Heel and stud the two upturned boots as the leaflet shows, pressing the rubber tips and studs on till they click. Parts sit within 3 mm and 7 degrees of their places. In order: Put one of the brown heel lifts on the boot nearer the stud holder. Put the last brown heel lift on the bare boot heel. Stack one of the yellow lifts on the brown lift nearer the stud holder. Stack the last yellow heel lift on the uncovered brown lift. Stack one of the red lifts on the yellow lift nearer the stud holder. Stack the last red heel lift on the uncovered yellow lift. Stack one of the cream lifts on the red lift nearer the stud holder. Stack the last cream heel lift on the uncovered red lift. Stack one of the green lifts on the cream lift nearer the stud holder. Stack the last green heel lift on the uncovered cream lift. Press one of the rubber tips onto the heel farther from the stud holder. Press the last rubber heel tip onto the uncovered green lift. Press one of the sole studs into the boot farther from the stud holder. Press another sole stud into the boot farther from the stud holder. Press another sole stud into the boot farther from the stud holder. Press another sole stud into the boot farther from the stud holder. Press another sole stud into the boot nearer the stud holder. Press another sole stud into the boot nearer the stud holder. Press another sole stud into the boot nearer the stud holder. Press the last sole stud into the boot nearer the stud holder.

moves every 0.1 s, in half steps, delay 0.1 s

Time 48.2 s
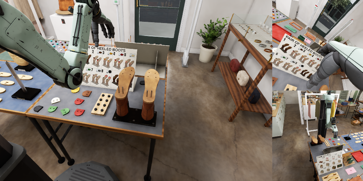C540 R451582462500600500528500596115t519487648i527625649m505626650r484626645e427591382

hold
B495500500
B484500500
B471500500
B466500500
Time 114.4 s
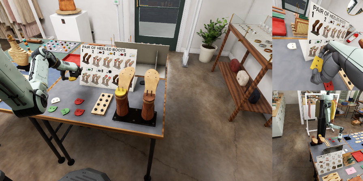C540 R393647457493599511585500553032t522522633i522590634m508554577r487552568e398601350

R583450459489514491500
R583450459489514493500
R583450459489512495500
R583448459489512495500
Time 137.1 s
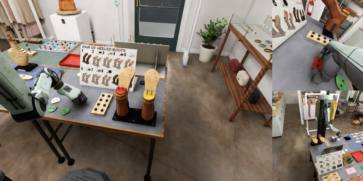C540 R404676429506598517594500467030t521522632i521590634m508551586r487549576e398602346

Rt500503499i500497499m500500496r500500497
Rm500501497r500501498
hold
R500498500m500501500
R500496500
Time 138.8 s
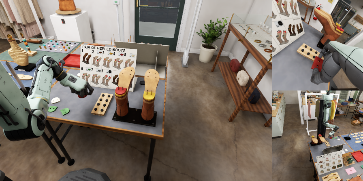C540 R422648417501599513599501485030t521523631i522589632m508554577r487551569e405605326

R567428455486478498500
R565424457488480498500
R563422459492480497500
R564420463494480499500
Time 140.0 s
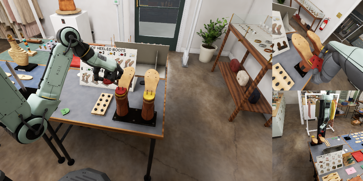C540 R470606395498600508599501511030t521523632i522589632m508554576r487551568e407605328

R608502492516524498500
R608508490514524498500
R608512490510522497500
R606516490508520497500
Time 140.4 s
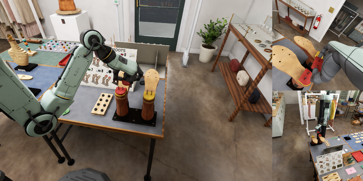C540 R493606394500598519600501495030t522523632i522589632m508554576r487551568e415604334

R597522489504518497500
R582530491501516496500
R552532495501510496500
R522528497
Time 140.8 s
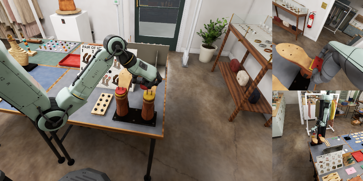C540 R514611391503598522598501482030t522523632i522589632m508554576r487551568e424602338

R506516499500502498500
hold
R500500502500502498500
hold
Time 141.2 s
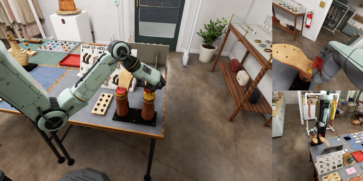C540 R517614391504597522598500480030t522523632i522589632m508554576r487551568e423602338

hold
R500500498
hold
R500500500
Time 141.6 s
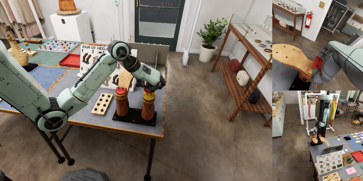C540 R518615391505597522598500480030t522523632i522589632m508554576r487551568e423603338

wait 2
R500500500500500502500
R500504500499498506500t500508497i500495499
R500508502497498510500
R502508502496498513500
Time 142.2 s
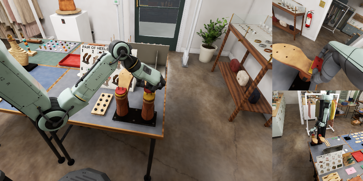C540 R517615391503598521598502480030t522523631i522589632m508554576r487551568e424602338

R502508500495498509500
R502508500
R502510498500500502500
R500508498
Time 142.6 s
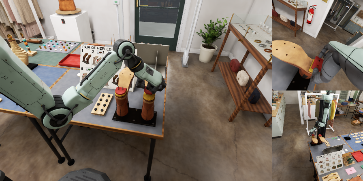C540 R518617391496598519598507481030t522523631i522590632m508554576r487551568e427601340

R500510500
R500512500
R500512500
R500510500
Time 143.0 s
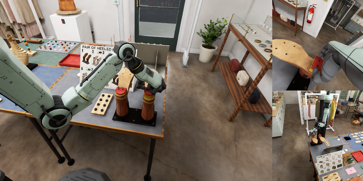C540 R518619391496598519598508481030t522523631i522590632m508554576r487551568e427602339

R500508500
R500508500
R500510500
R500510500
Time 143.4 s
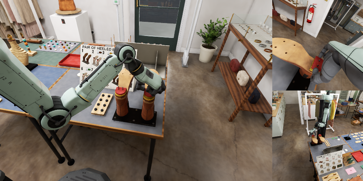C540 R518621391496598519598508481030t522523631i522590632m508554576r487551568e426602339

R500508498
R500508498
R500508500
R500510500
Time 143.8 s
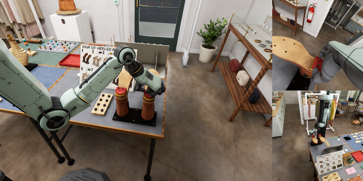C540 R518623391496598519598508481030t522523631i522590632m508554576r487551568e425602338

R500508500
R500504500
hold
hold
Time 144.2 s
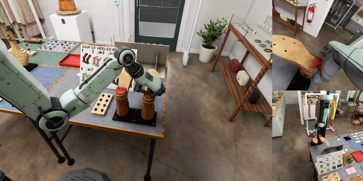C540 R518624391496598519598508481030t522523631i522590632m508554576r487551568e425602338

Rt500505499i500496500
R500498500t500501500i500499500
R500494500t500500501i500500501
R500490500t499499502i500501502
R500480500t498500502i500501503
R500474500t499498503i499501503
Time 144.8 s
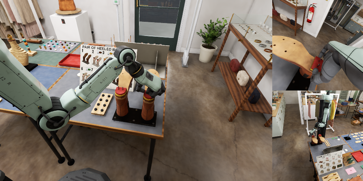C540 R518623391496598519598508481031t522522632i521590633m508554576r487551568e425602338

R500474500t498498503i499502502m500499506r500498505
R498476500t501499500i500501499m500500507r500497508
R487466510500496500500m500500507r500497508
R471456522500492500500m500500507r500499506
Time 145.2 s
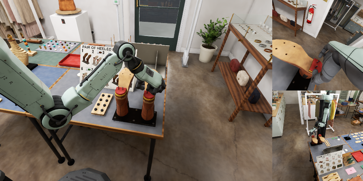C540 R518618391496598519598508481034t520520635i521592636m508553581r487549572e427602340

R447454539500486500500m500499506r500500504
R426462552498480500500m500499505
R417472559496476501500
R415480562496476501500r500500501
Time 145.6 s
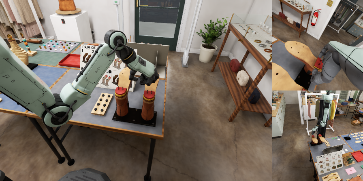C540 R507609399495598518599507491033t521520633i521592634m508552589r487548579e426601342

R413486562496476499500
R411492562494476499500
R409496562492476499500
R407500563492476497500
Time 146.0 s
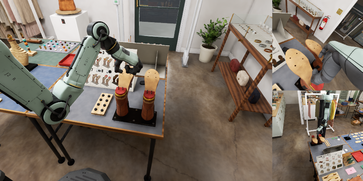C540 R487605412494599513599505509033t521520633i521592634m508552590r487548580e421602345

R409504562491476495500
R409508560491476495500
R409512560494476497500
R411516560494478497500
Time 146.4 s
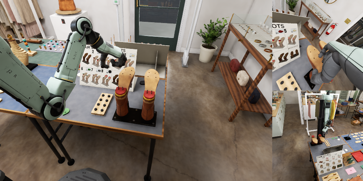C540 R467606425497600505597502526033t521520633i521592634m508552590r487548580e415602348

R413518560496478497500
R411520562497476496500
R413522562498474498500
R415522562500474502500
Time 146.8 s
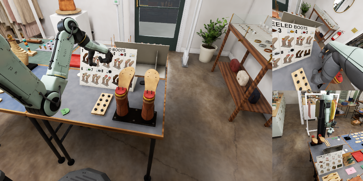C540 R448610439500600500591500542033t521520633i521592634m508552590r487548580e410601352

R415522562502476502500
R415524560502476502500
R413522560500476502500
R413522560500476502500
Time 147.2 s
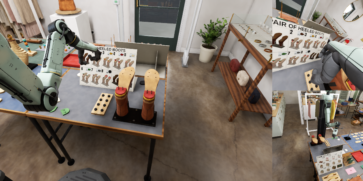C540 R429615452501600500581500559033t521520633i521592634m508552590r487548580e406600356

R413522558500478500500
R411520556500478498500
R408518554498478498500
R408518553497480496500
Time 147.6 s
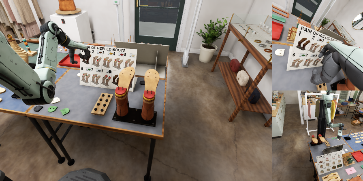C540 R409619464502600498570500572033t521520633i521592634m508552590r487548580e400597363

R408520554497480496500
R409522556495478495500
R415522562495476493500
R422526569497474492500
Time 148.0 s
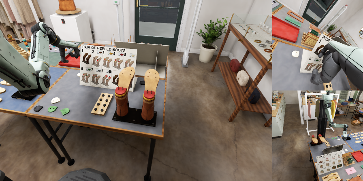C540 R389624476507600495558500582033t521520633i521592634m508552590r487548580e393592373

R445532574497472494500
R468536577497472494500
R497542581499472494500
R523544582502470498500
